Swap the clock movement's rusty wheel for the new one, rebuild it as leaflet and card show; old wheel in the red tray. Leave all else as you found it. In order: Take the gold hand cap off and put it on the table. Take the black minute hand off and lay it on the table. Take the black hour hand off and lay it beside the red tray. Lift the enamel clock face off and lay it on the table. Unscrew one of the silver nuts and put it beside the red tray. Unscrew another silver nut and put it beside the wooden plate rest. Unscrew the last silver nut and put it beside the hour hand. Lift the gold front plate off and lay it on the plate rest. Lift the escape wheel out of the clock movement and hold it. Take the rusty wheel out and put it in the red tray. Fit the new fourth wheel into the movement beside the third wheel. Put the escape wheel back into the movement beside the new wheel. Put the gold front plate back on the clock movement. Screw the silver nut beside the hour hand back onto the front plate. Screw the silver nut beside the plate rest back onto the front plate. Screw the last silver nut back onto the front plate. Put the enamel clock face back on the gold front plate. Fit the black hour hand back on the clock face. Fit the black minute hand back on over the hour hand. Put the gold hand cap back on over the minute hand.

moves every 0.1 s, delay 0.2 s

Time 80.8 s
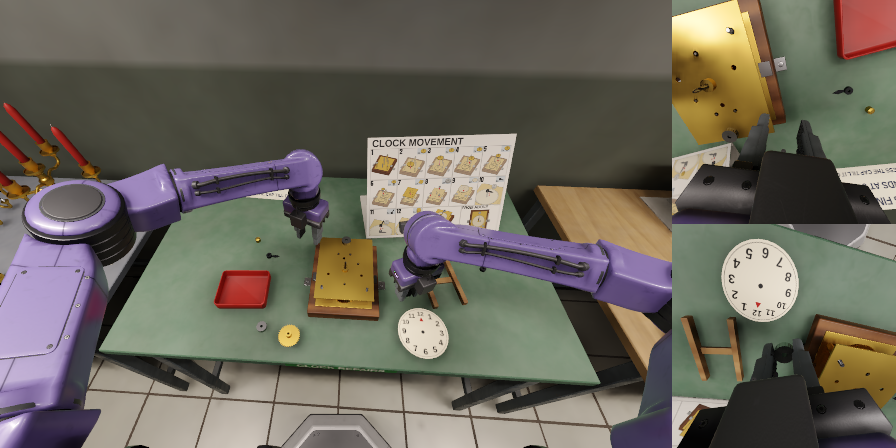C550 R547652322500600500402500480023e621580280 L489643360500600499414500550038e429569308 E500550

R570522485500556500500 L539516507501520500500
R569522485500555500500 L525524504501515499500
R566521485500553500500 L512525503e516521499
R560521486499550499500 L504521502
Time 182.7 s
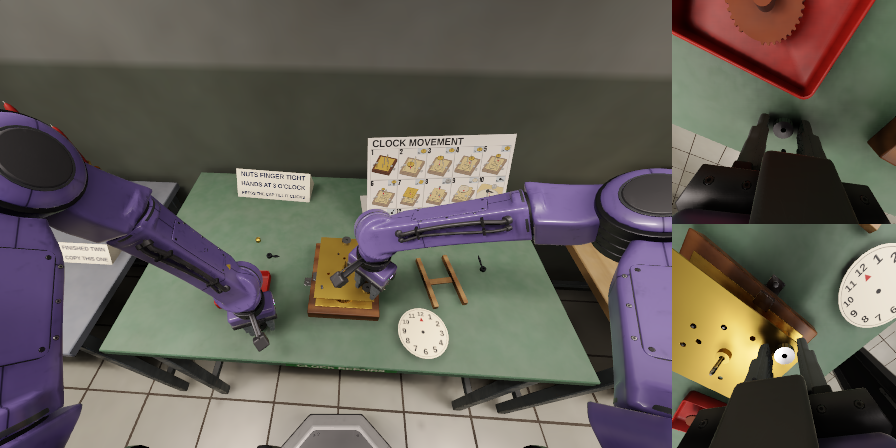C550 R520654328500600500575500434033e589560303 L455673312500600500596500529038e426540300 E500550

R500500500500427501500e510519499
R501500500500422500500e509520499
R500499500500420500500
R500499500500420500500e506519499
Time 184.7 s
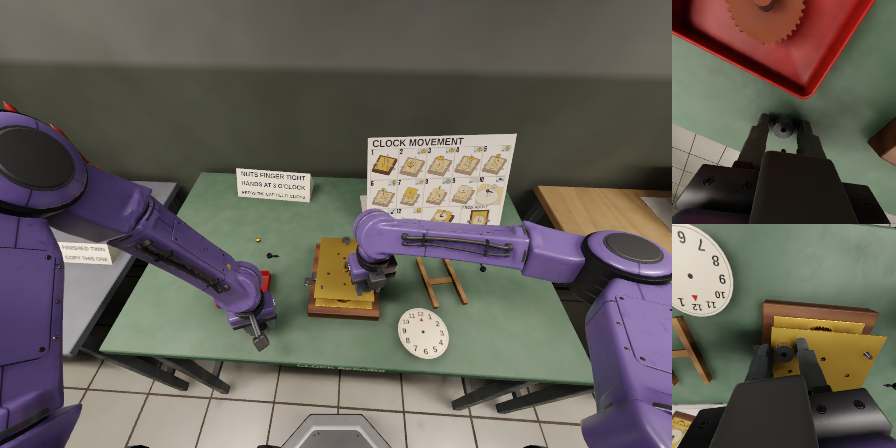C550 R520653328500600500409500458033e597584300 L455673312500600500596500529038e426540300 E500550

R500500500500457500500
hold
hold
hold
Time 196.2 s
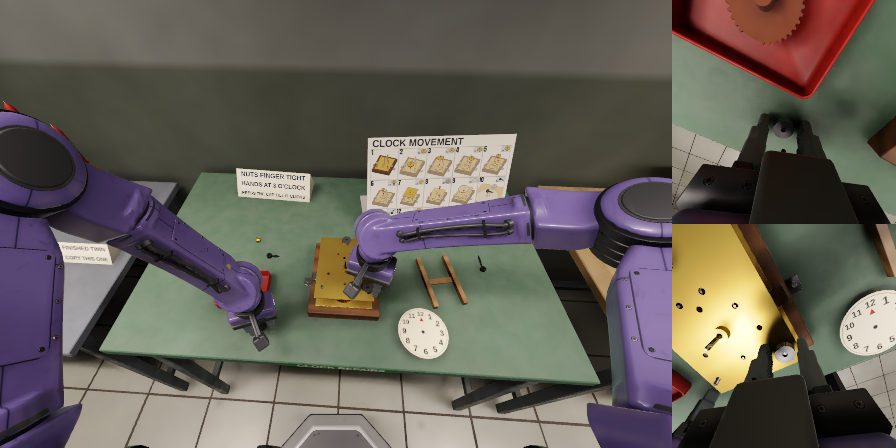C550 R519653328500600500599500484034e592565303 L455673312500600500596500529038e426540300 E500550

R500500500500425500500e505517499
R500500500500425500500
R500500500500425500500e507518498
R500499500500425500500
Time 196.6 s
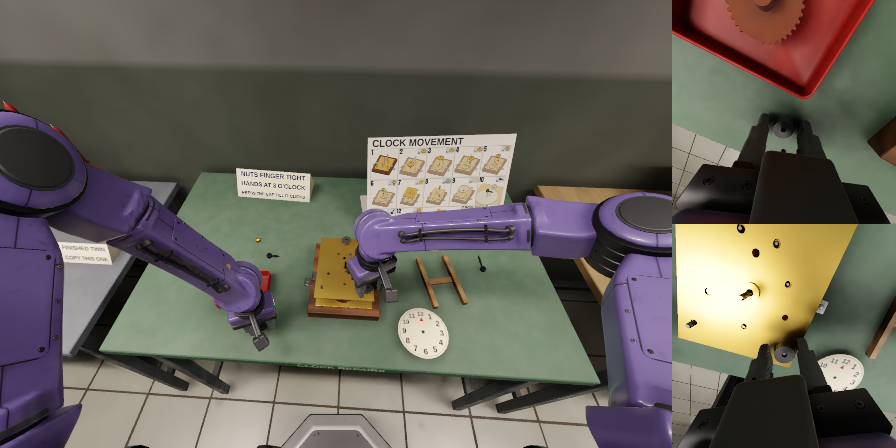C550 R520653328500600500578500562034e594570302 L455673312500600500596500529038e425540299 E500550

R500500499500425500500e504518498
R500500500501425500500
R500501500500425500500e503515498
R500500500500425501500
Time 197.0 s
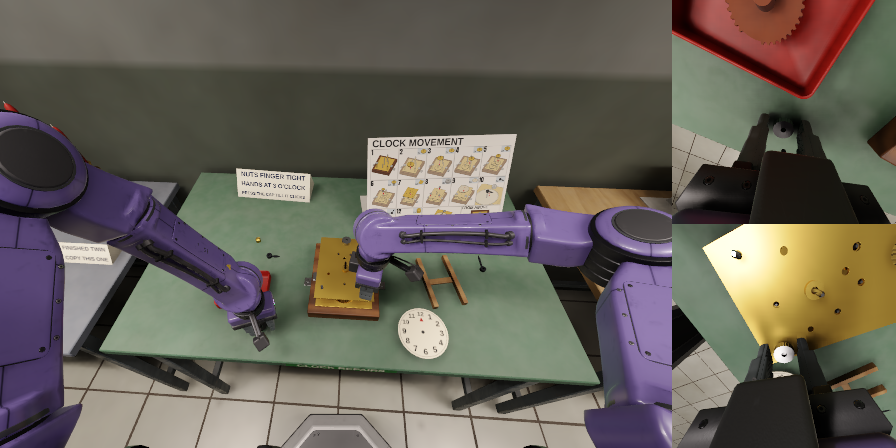C550 R519654328500600500506500600034e596575302 L455673312500600500596500529038e426541300 E500550

R500500500500425500500e504516497
R500500500500425501500
R500500500501425500500
R500500500501425500500e503513497
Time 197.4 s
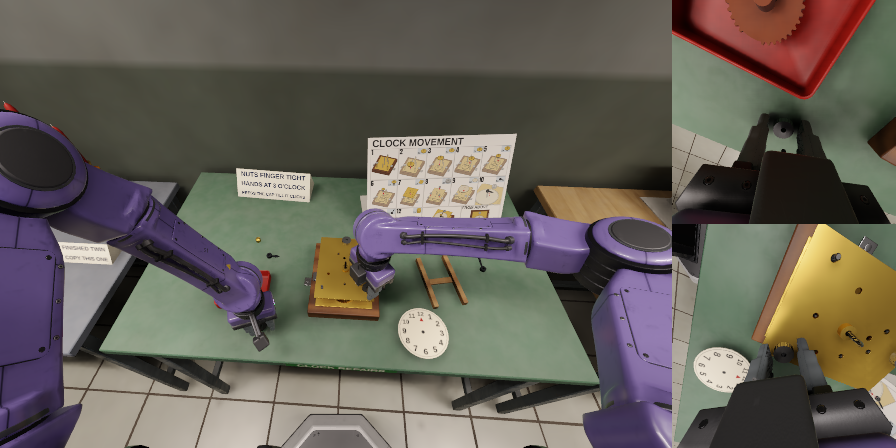C550 R520653328500600500430500571034e597580301 L455673312500600500596500529038e426540300 E500550

R500500500501425500500
R500500499500426500500e501516497
R500500500500426500500
R500500500500425500500e501514497
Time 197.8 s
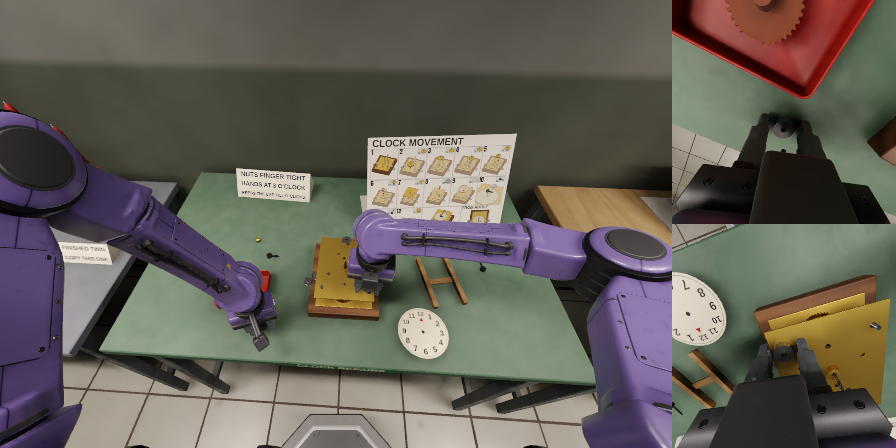C550 R520653328500600500400500496034e597583300 L455673312500600500596500529038e426540300 E500550

R500500500500425500500
R500500500500437500500e501511497
R500500500500460500500
hold
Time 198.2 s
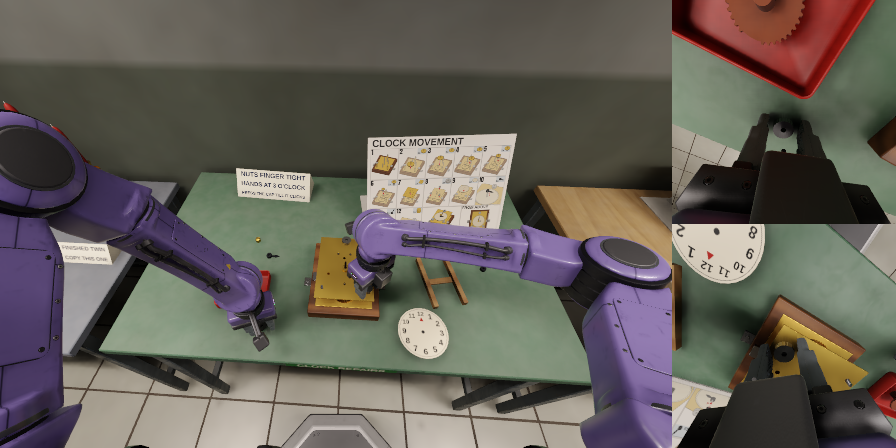C550 R519653328500600500436500423034e598587299 L455673312500600500596500529038e426540300 E500550

hold
hold
hold
R500500500500500500467
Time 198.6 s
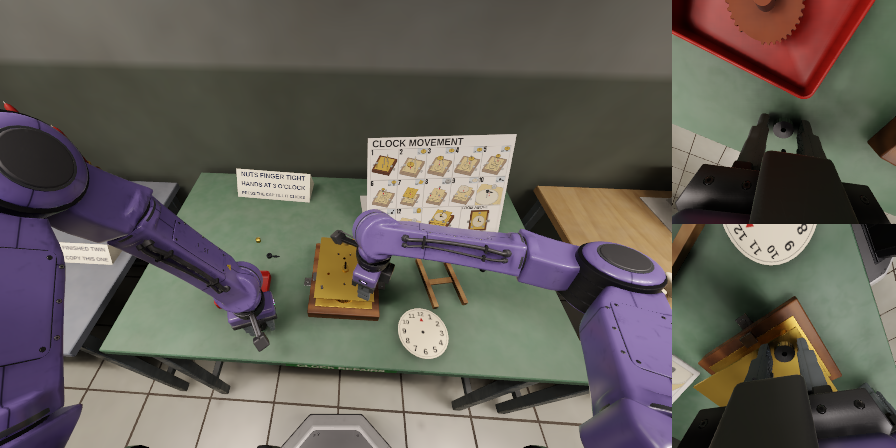C550 R519654328500600500457500410034e598589299 L455673312500600500596500529038e426541300 E500550

hold
hold
hold
R500500500500504500500
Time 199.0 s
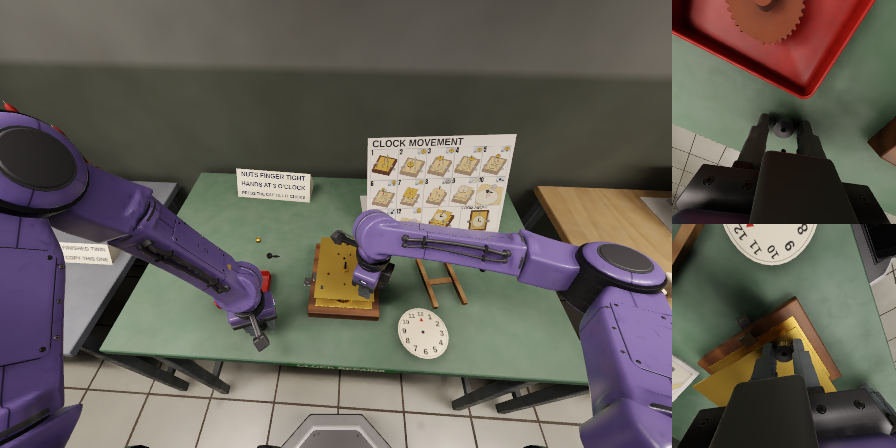C550 R519654328500600500457500410024e598589299 L455673312500600500596500529038e426541300 E500550

R500500500500524500500
R500500500500548500500e500492502
R500500500500567500500
R500500500500576500500e501488502
R500500500500579500500e500489502
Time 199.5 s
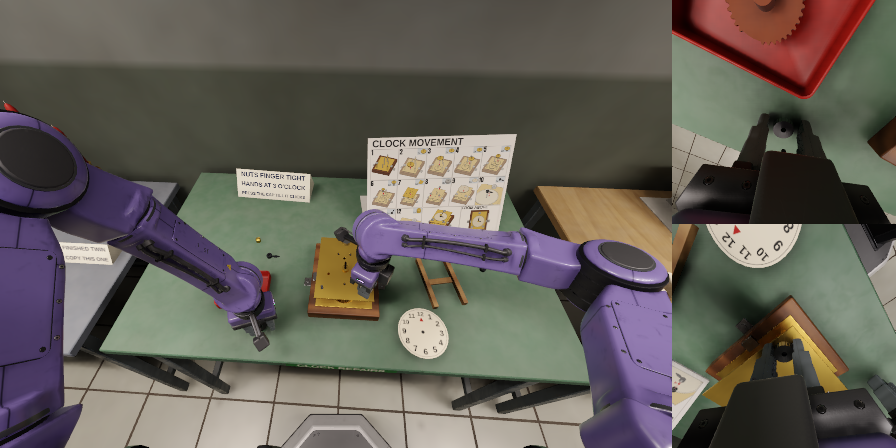C550 R519654328500600500432500427024e597586300 L455673312500600500596500529038e426541300 E500550

R500500500500580500500
R500500500500580500500e497488503
R500500500500580500500
R500500500500580500500e499486502
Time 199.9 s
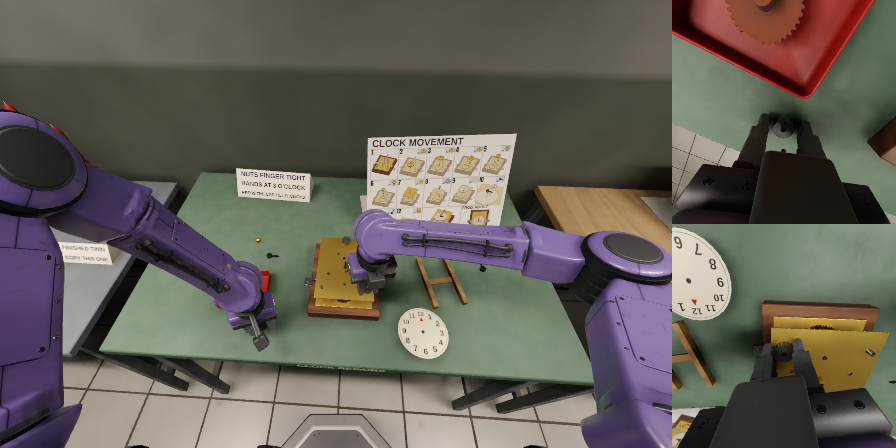C550 R520654328500600500400500506024e597582300 L455673312500600500596500529038e426540300 E500550

R499500500500580500500e496487503
R499500500500580500500
R499500500500580500500e498487502
R499500500500580500500
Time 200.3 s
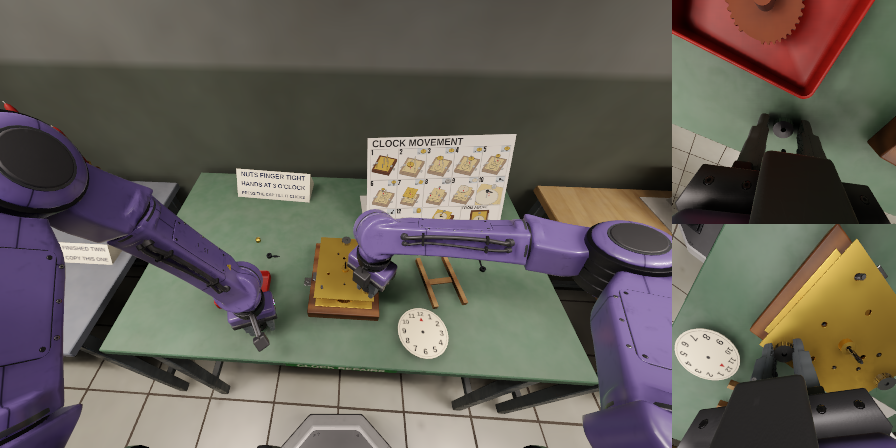C550 R520654328500600500442500581024e596578301 L455673312500600500596500529038e426541300 E500550

R499500500500579500500e496486502
R499500500500580500500
R499500500500580500500e495485502
R499500501500580500500
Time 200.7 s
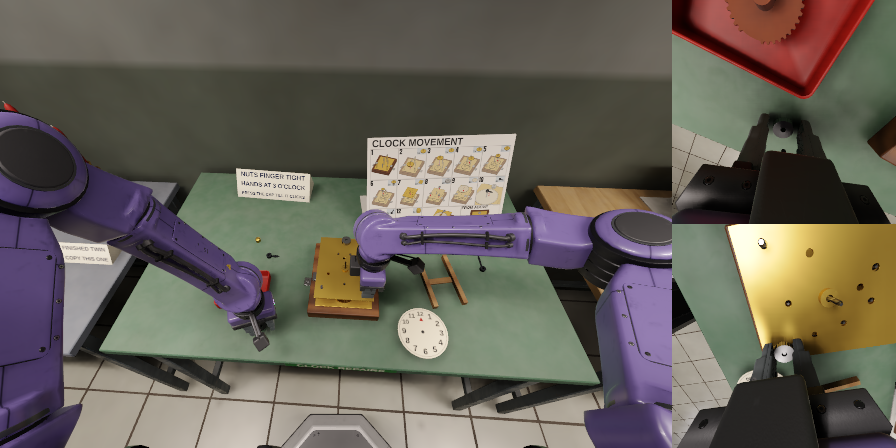C550 R520653328500600500526500597024e595572302 L455673312500600500596500529038e425540300 E500550

R499500501500580500500e494487502
R499500501500580500500
R499500501500580500500e494483501
R499500501500580500500
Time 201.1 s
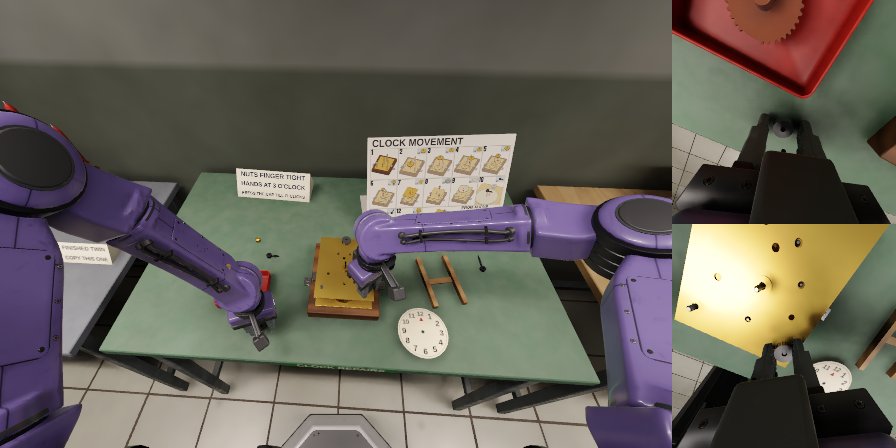C550 R520654328500600500592500540024e593567303 L455673312500600500596500529038e426540300 E500550

R500500501500580500500e491482501
R500500501500580500500e492481500
R500500500500576500500
R500500500500556500500e493487500
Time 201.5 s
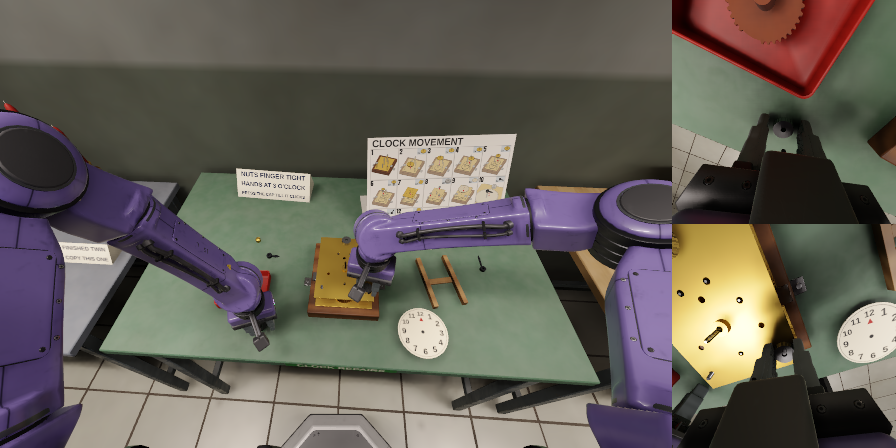C550 R520654328500600500589500455024e590561303 L455673312500600500596500529038e426540300 E500550

R500500500500533500500
hold
hold
hold
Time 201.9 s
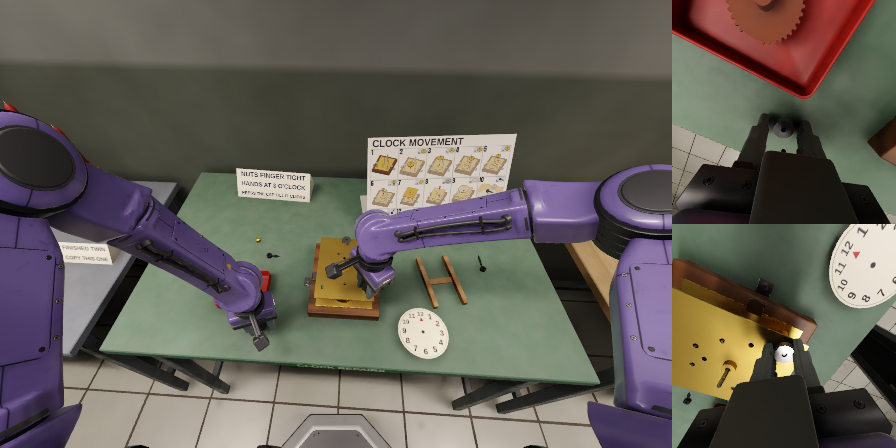C550 R520654328500600500550500413024e589558303 L455673312500600500596500529038e426540300 E500550

hold
R500499500500500500520 L500500500500500500462
hold
hold
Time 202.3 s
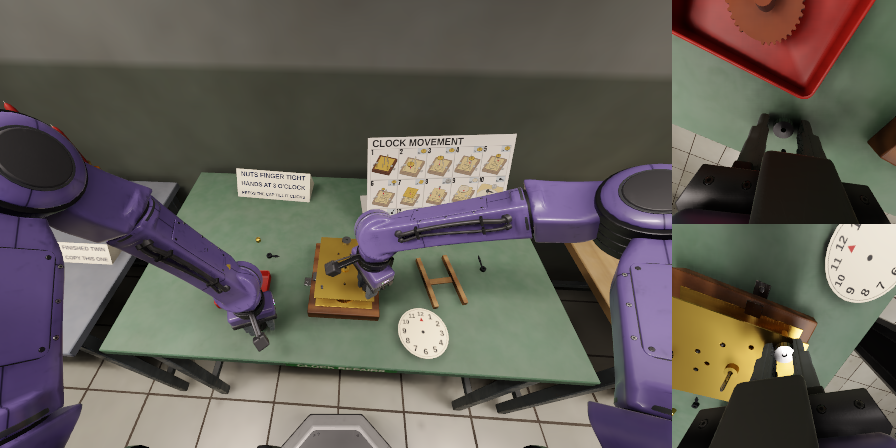C550 R520654328500600500548500412025e589558303 L455673312500600500596500529038e426540300 E500550

R500500500
R500496500 L500496500
R500489500500499500500 L500490500
R502482499500492500500 L500482500
R506477497500481500500e513493492 L500475499e484485487
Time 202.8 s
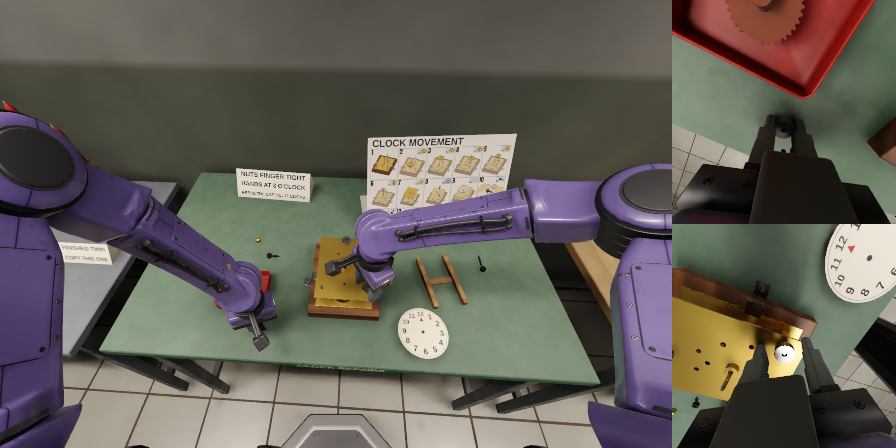C550 R520653328500600500548500412044e589557302 L455673312500600500596500529024e425540299 E500550

R517480493500467500500e525500488 L503470501500498500500e482483484
R530489488500452500500e537508483 L507467503500496500500
R542502484500441500500e545516478 L518467508500492500500
R549511481500434500500e549523473 L532468515500489500500
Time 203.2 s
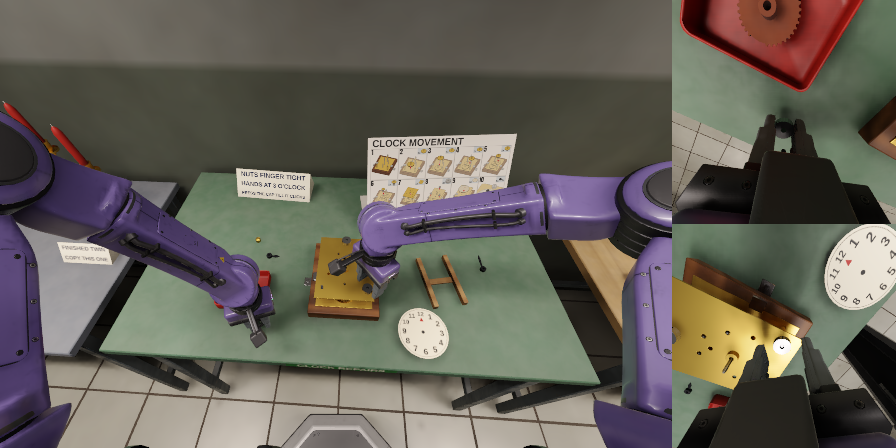C550 R523646327500600500567500425044e596556299 L455665312500600500595500530024e421534294 E500550

R552516480500431500500e549524468 L544470520499487500500
R552520479500429500500e547526464 L551470524499486500500
R552521479500429500500e544525460 L555473525500485500500
R551522478500428499500e541524457 L556478526500485500500
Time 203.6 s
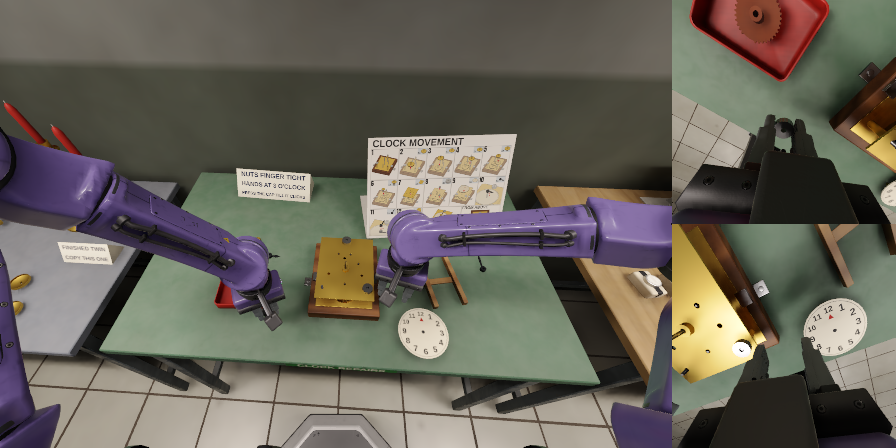C550 R538649321499600500599501488044e612563289 L465654317500600500591500541024e424531293 E500550

R552522478500428499500e537521454 L554485525500485500500
R552523479500428499500e533521452 L549493522500487499500
R550522480500431500500 L540499518500490499500
R546520481500437500500 L528503513501493499500
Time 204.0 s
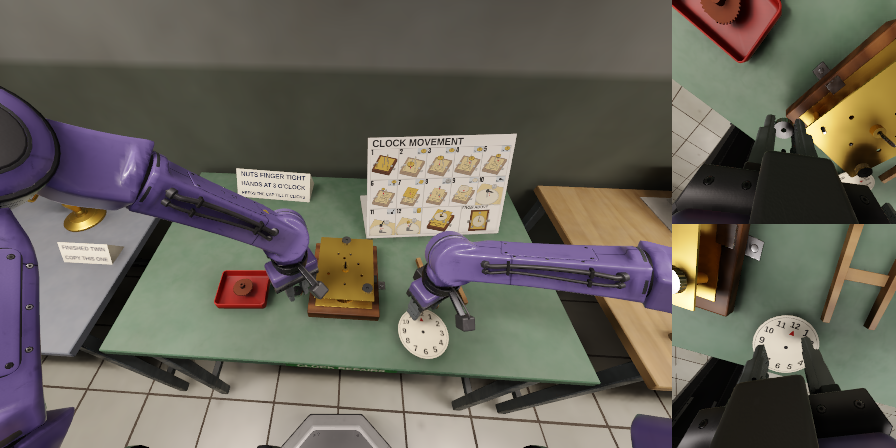C550 R555657314499600500577500563044e624571275 L483648325499600499583501556024e435532296 E500550

R538516484500448499500 L517504508
R528512488500462499500
R517508492500477499500 L503501501500499500500
R509504496
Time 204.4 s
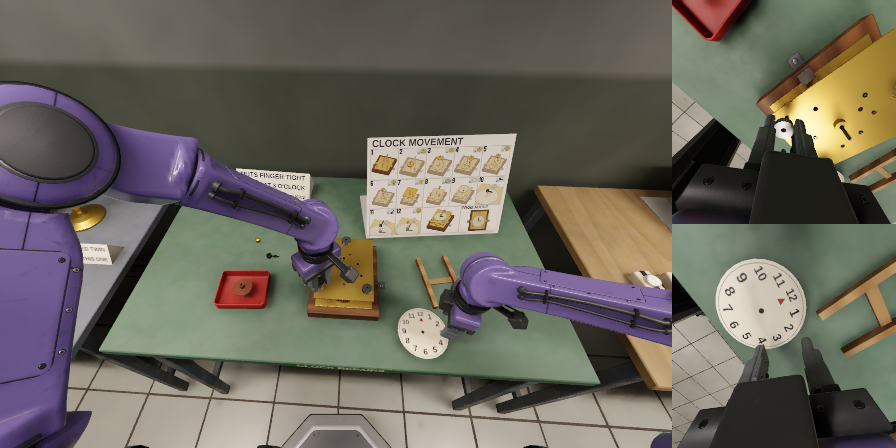C550 R569663308499600500521500598044e631575261 L492648329500600500578500562024e441535298 E500550

R504501499500495500500
R501500500
L499500500
hold
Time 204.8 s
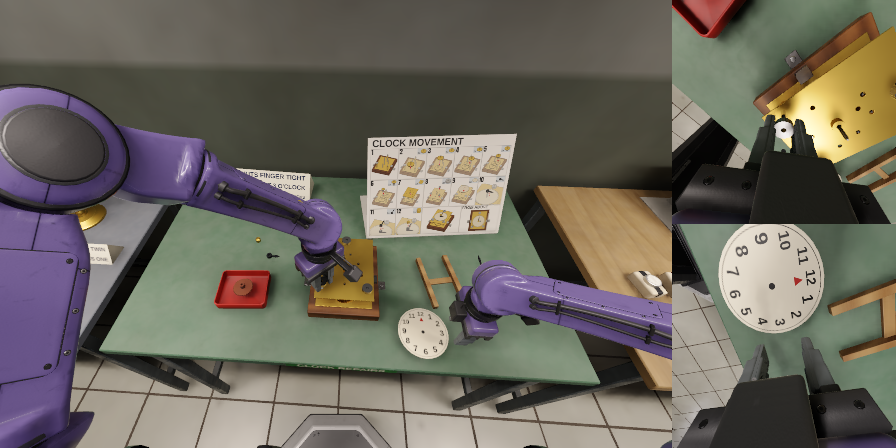C550 R572664307500600500506500600044e632575258 L492648329500600500578500563024e442535298 E500550

hold
hold
L499500500
hold
L499500500
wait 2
L500503500
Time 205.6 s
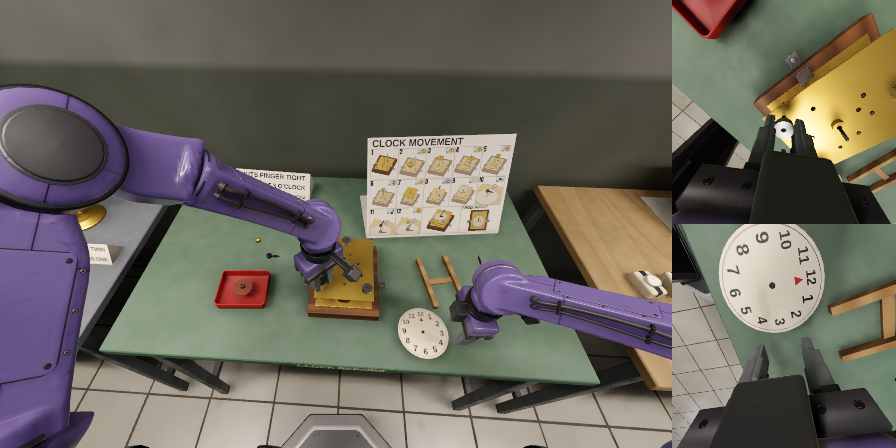C550 R572664307500600500506500600044e632575259 L492649330500600500578500563024e441535298 E500550

L500506499
L500508499
L500509499
L500510500
L500510500500504500500
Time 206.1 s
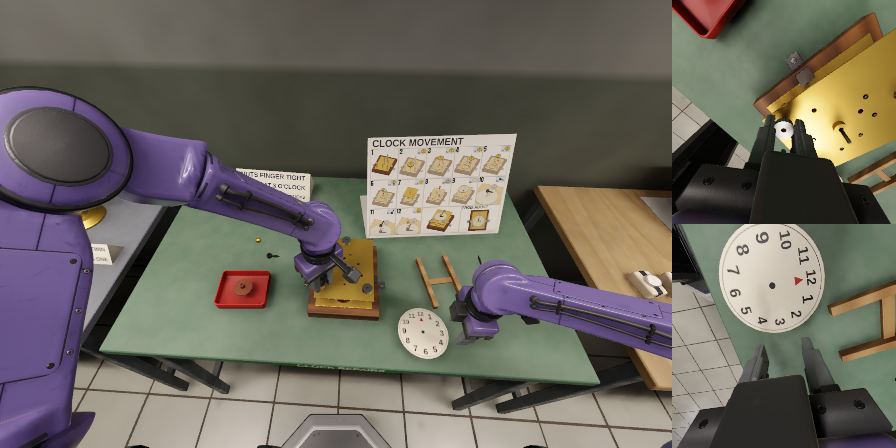C550 R572664307500600500506500600044e632575259 L492650329500600500578500563024e442536298 E500550

L500508500500525500500e490512507
R500500500 L499504500500549500500e479517510
L499502500500568500500e472521511
L499502500500577500500
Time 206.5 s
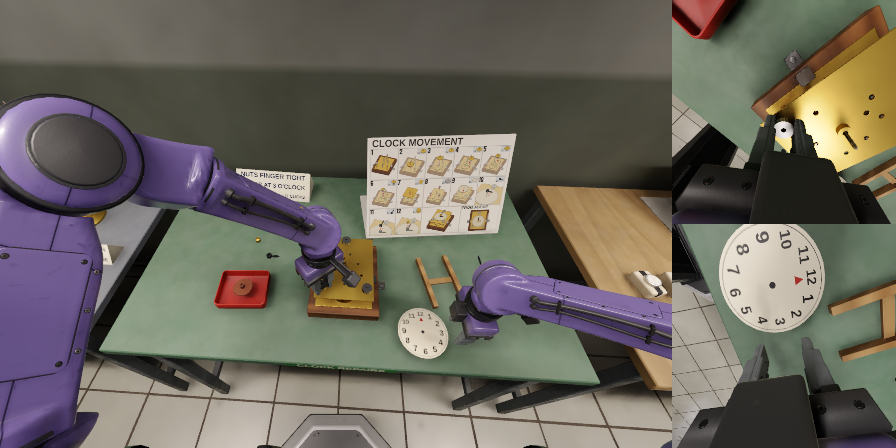C550 R572664307500600500506500600044e632575259 L492653329500600500586500552024e440539300 E500550

L499502500500580500500e472526510
L499502500500581500500
L500502500500581500500e474529508
L500502500499581500500
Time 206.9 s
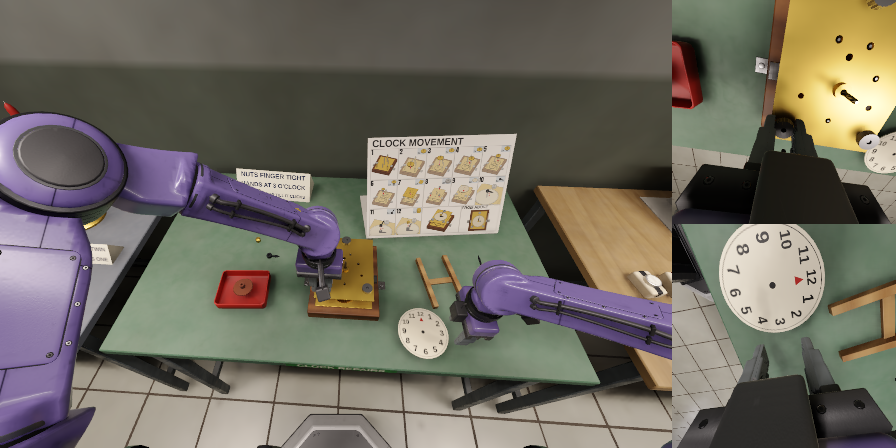C550 R572664307500600500506500600044e632575259 L492653329500600500596500472024e431546303 E500550

L500502500499581500500e480529506
L500502500500581500500
L500502500500581500500e482526503
L500502500499581500500
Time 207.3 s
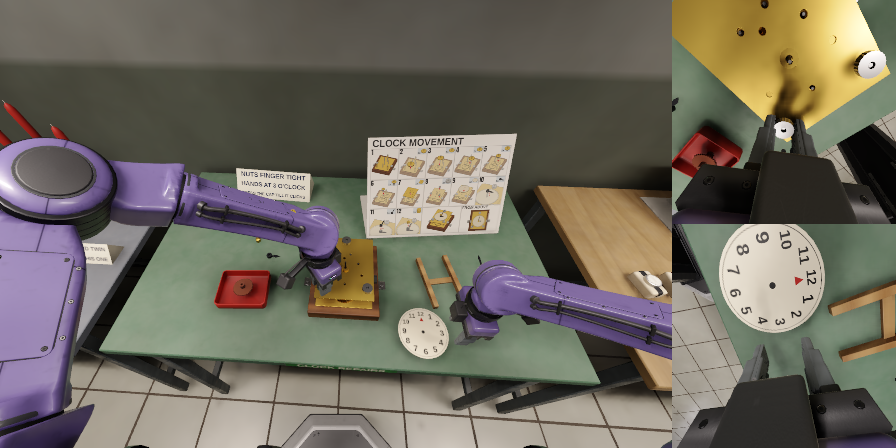C550 R572664307500600500506500600044e632575258 L492653329500600500538500407024e425554305 E500550

L500502500499581500500e486526502
L500502500499581500500
L500502499499581500500e489524501
L500502499500581500500
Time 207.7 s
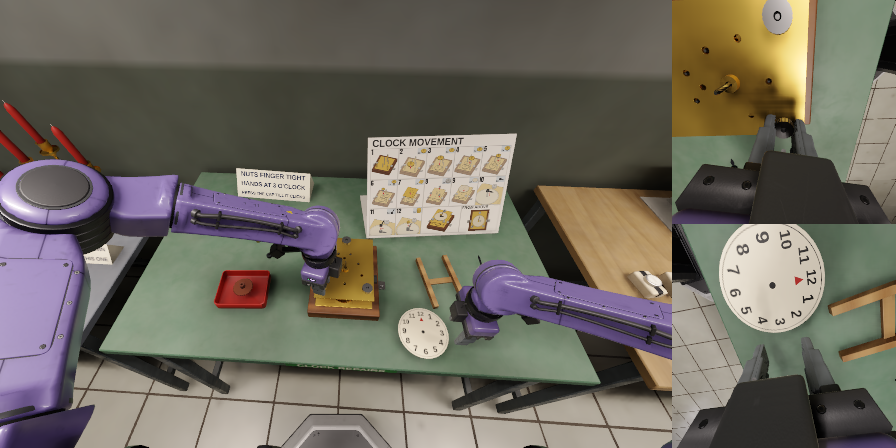C550 R572664307500600500506500600044e632575258 L492653330500600500451500413024e420562306 E500550

L500502499500581500500e491524500
L500502499500581500500
L500502499499581500500e492523499
L500502499499581500500
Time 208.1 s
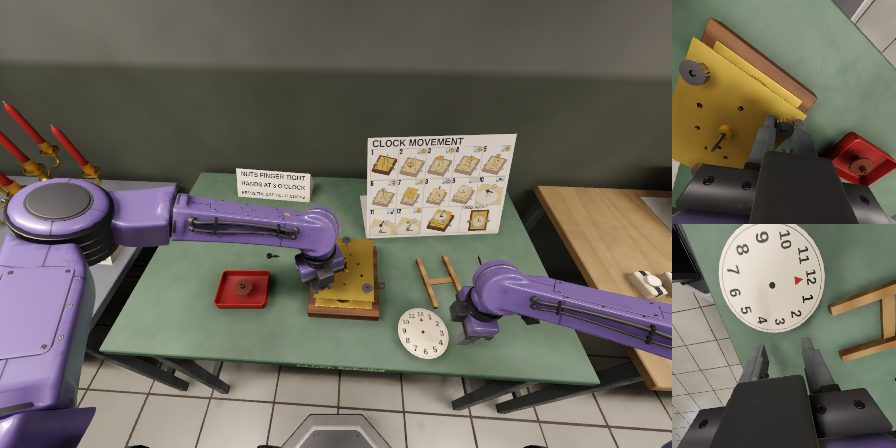C550 R572664307500600500506500600044e632575258 L492653330500600501401500484024e417568306 E500550

L500502499499581500500e494521498
L499502499500577500500
L499502499500556500500
L499502499500532500500
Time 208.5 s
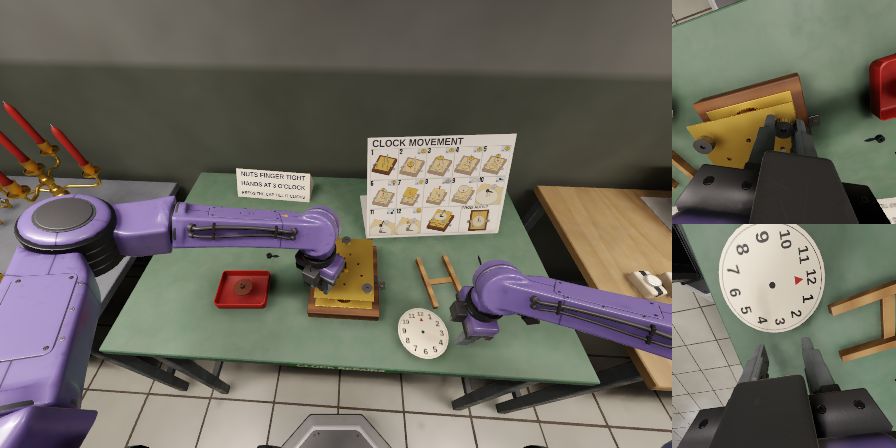C550 R572664307500600500506500600044e632575259 L492653330500600500425500567024e415574305 E500550

hold
hold
hold
hold
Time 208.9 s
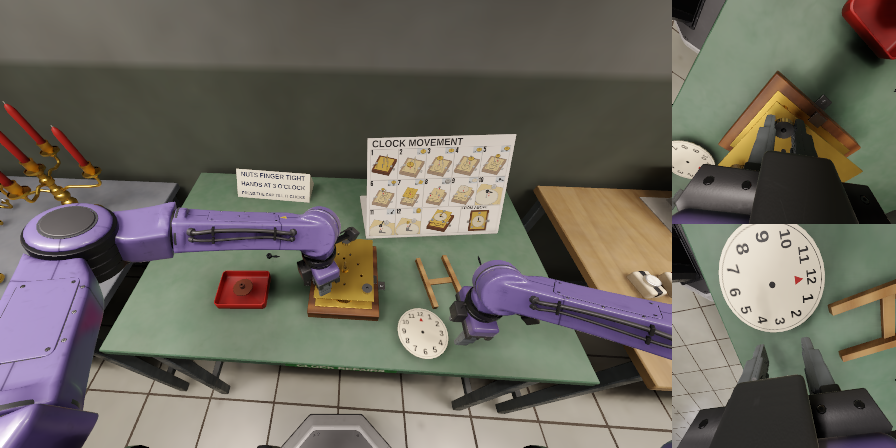C550 R572665307500600500506500600044e632575259 L492653330500600500455500589024e415576305 E500550

L499502499500500500510
hold
hold
hold
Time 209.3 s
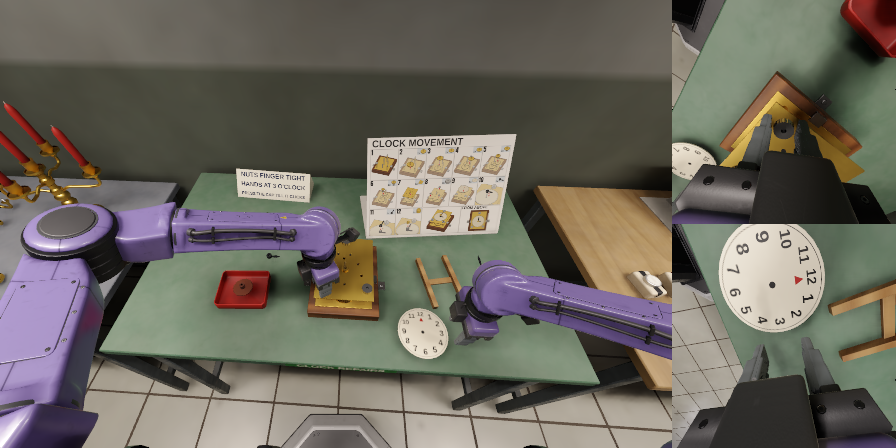C550 R572665307500600500506500600044e632575259 L492654329500600500456500590034e415576305 E500550

L500499500500487500500e500500500
L500499500500463500500
L500499500500441500500e503489501
L500500500500427500500
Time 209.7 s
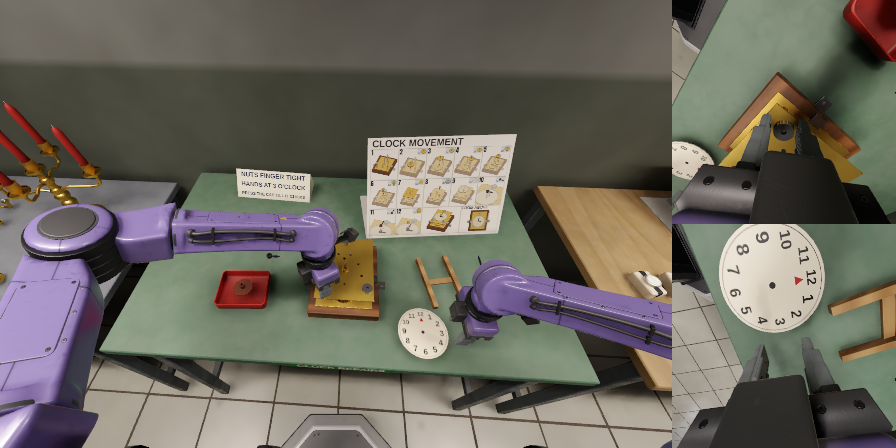C550 R572665307500600500506500600044e632575259 L492654329500600500444500583034e415576305 E500550

L500500500500422500500e507485502
L500500500500420500500
L500499500500420500500e507482501
L500499500500420500500
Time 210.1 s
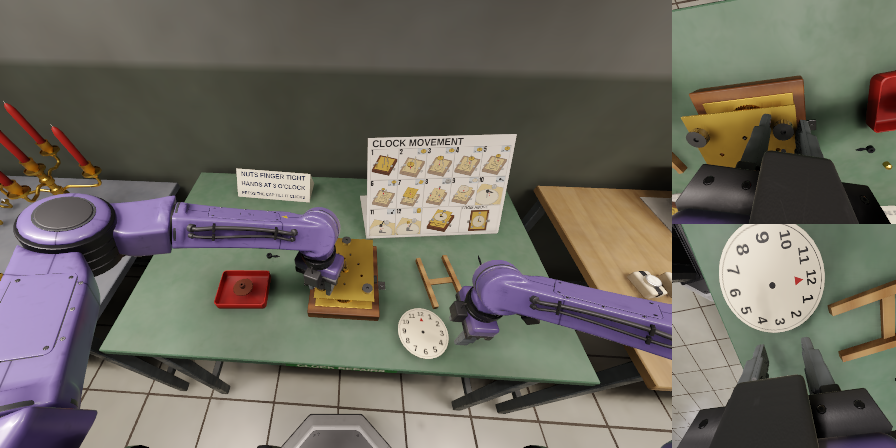C550 R572664307500600500506500600044e632575259 L492654329500600500401500515034e416570306 E500550

L500499500500420500500e508479500
L499500500499419500500
L500500500499419500500e511480500
L500500500499420500500
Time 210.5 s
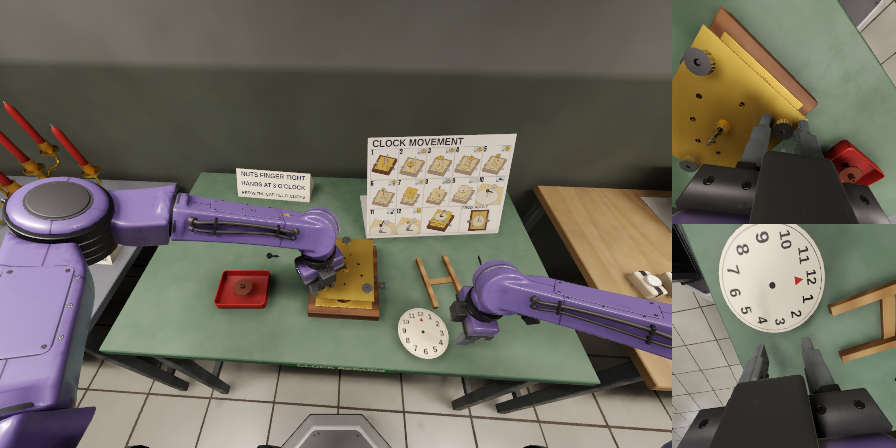C550 R572664307500600500506500600044e632575258 L492653329500600500427500432034e419563306 E500550

L500499500500420501500e513480499
L499499500500420501500
L499499500500420501500e515477497
L499499500500420500500
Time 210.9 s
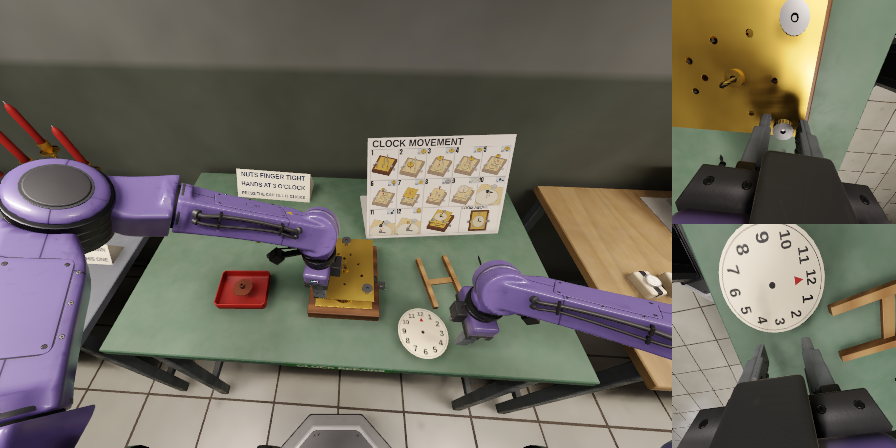C550 R572665307500600500506500600044e632575259 L492653329500600500507500400034e423557305 E500550

L500500500500420500500e519476495
L500500500500419500500
L500500500500419500500e522476493
L499499500500420500500
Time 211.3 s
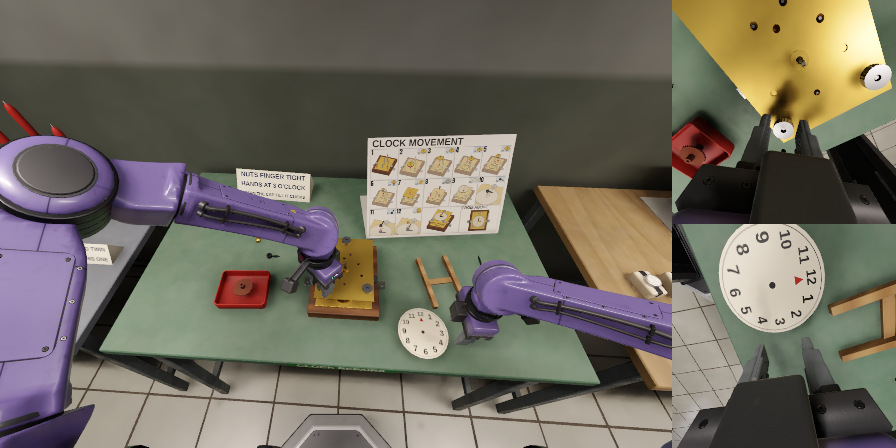C550 R572664307500600500506500600044e632575258 L492653329500600500582500443034e430548304 E500550

L499499500500420500500e526477491
L500499500500420500500
L500499501500433500500
L500499501500457500500e516489494
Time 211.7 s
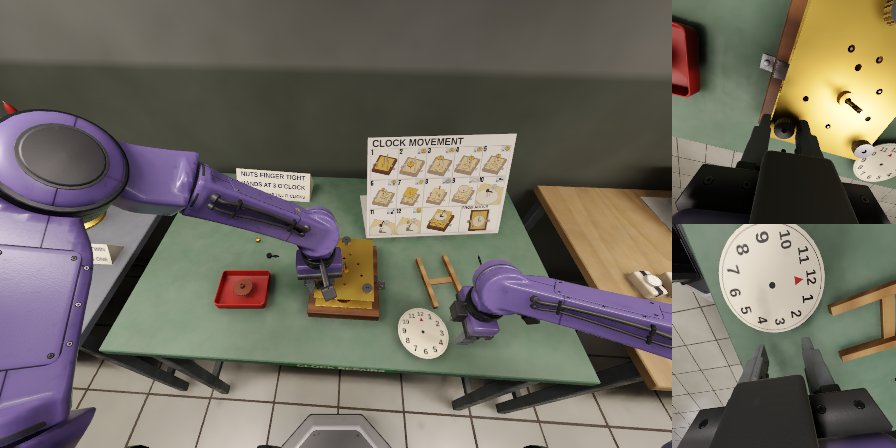C550 R572664307500600500506500600044e632575258 L492653329500600500596500529034e438540301 E500550

hold
L499500500500493500500
hold
hold
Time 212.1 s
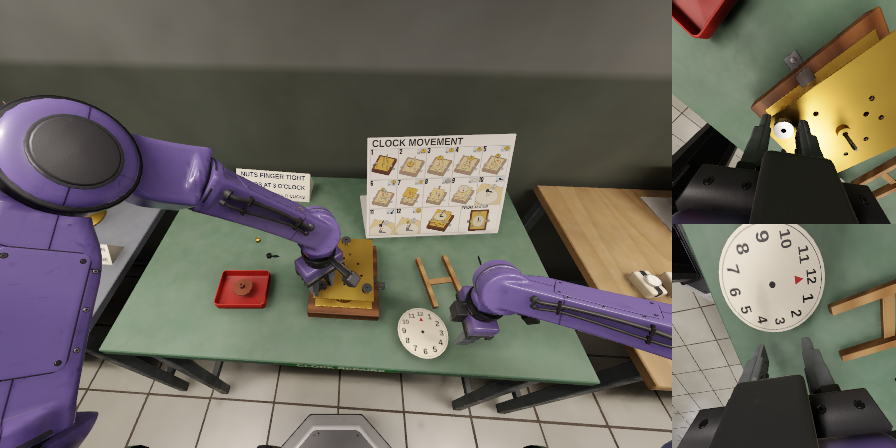C550 R572664307500600500506500600044e632575259 L492653329500600500578500562034e442538299 E500550

hold
hold
hold
L501500500
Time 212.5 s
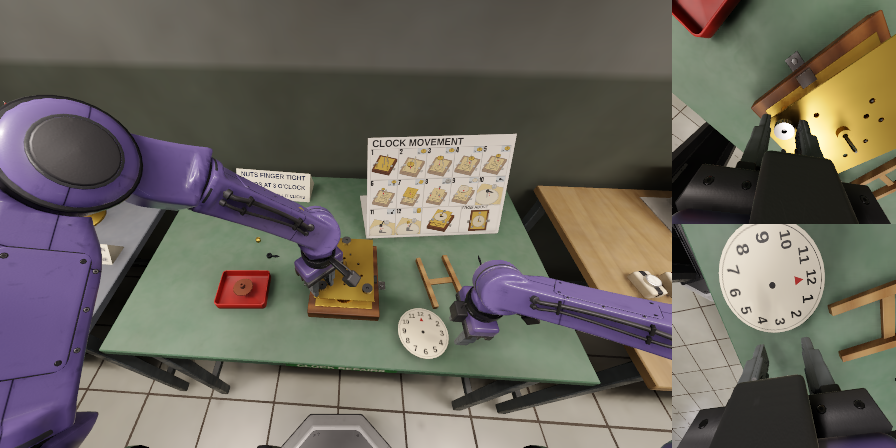C550 R572664307500600500506500600044e632575258 L492653329500600500578500563034e442537299 E500550

hold
hold
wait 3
L500500499500500500467
hold
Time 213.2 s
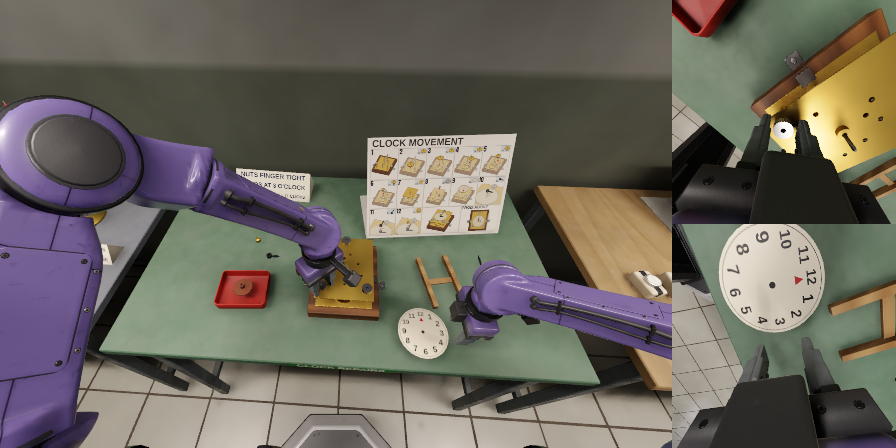C550 R572664307500600500506500600044e632575258 L492653329500600500578500563034e442538299 E500550

hold
hold
L500500500500514500500
L500500500500537500500e484511506
L500500499500560500500
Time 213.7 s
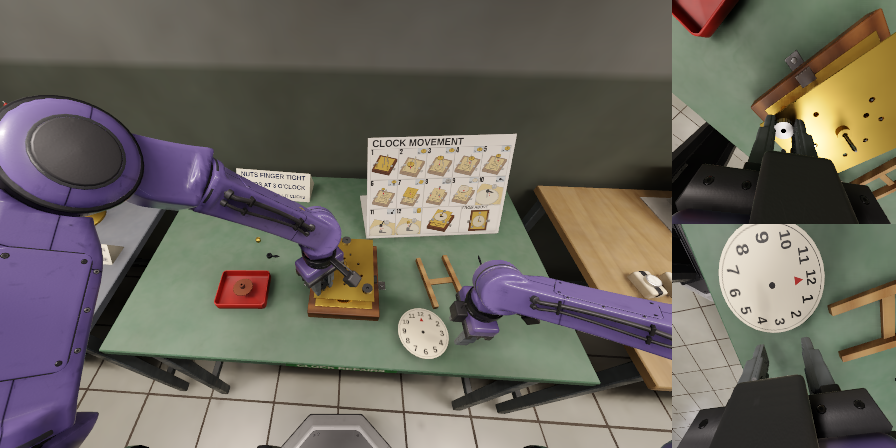C550 R572664307500600500506500600044e632575258 L492653329500600500578500562024e442538299 E500550

L500500499500573500500e471523511
L500500499500579500500
L500500500499580500500e471527510
L500500500499580500500
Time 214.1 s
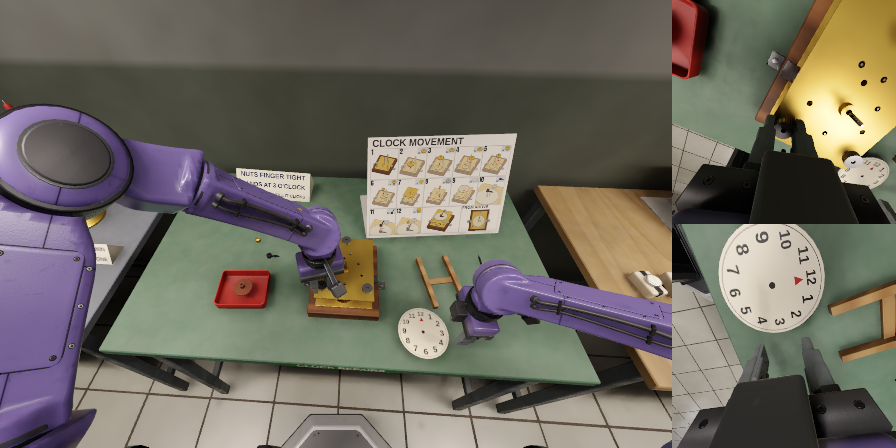C550 R572664307500600500506500600044e632575258 L492653329500600500600500505024e434543302 E500550

L500500500499580500500e476528507
L500500500500581499500
L500500500500581499500e479527504
L500500500500581499500
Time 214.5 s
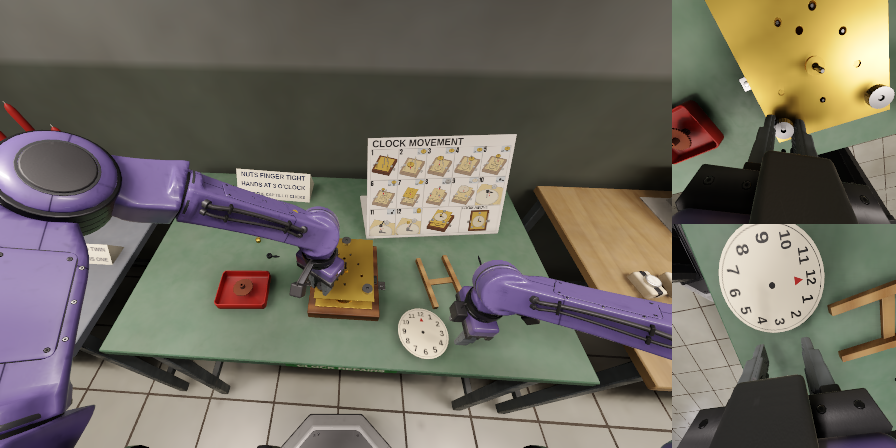C550 R572665307500600500506500600044e632575258 L492653329499600500566501425024e427552305 E500550

L500500500499580500500e482526502
L500500500499580500500
L500500500499580500500e486524501
L500500500499580500500
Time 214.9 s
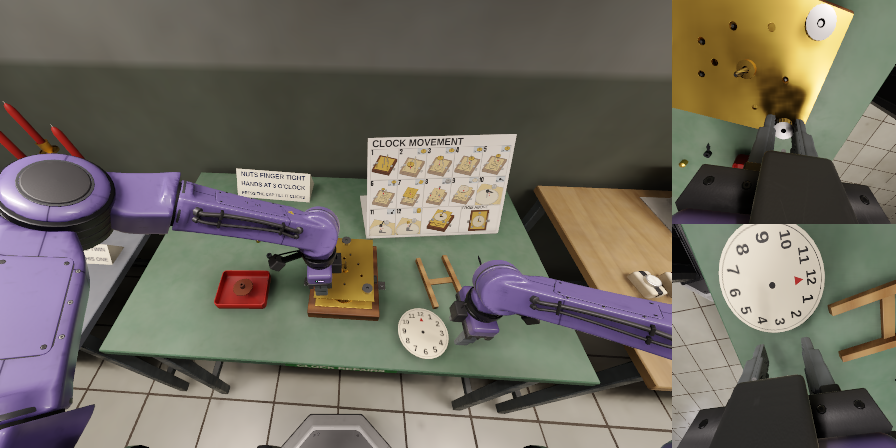C550 R572664307500600500506500600044e632576258 L492653329500600500482500402024e421560306 E500550

L500500500500580500500e489522500
L500500500500580500500
L500500500500580500500e490522499
L500500500500581500500
